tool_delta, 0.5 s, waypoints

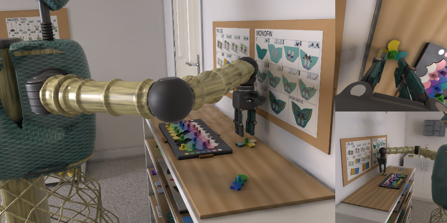R 268 414 1236, -1 100 0, -97 -1 -24, 30. Base. Camera 479, -1 26 97, 100 5 0

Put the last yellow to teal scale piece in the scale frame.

R500499517501501500500 B500500500
